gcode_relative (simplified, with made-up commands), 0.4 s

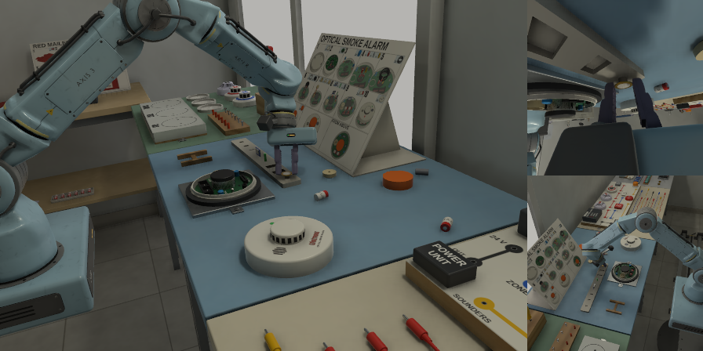R 605 -2 30, -22 -42 -88, 89 -46 0, 23. Base. Camera 302 -836 384, 28 88 -38, 94 -33 -9

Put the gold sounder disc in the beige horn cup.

G91 G1 X-36.0 Y15.5 Z41.8 A8.2 B-4.5 C-0.8 S18.9
